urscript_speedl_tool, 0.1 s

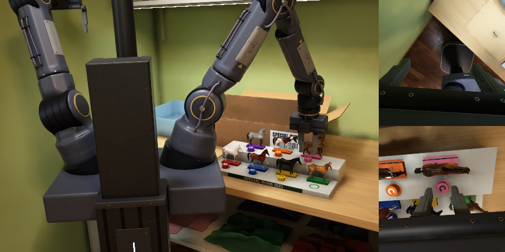R 374 467 1179, 6 99 9, 84 0 -55, 33. L -446 61 1437, 0 100 0, 100 0 4, 110. Base. Camera 565, -1 30 95, 100 4 0

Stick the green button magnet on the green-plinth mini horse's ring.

speedl(in_tool([0.065, -0.080, -0.210, 0.05, 0.00, -0.63]), a=5) # right
rq_move(179) # right
speedl(in_tool([0.000, 0.000, 0.000, 0.00, 0.00, 0.00]), a=5) # left
rq_move(0) # left
set_base([0.000, 0.000, 0.00])
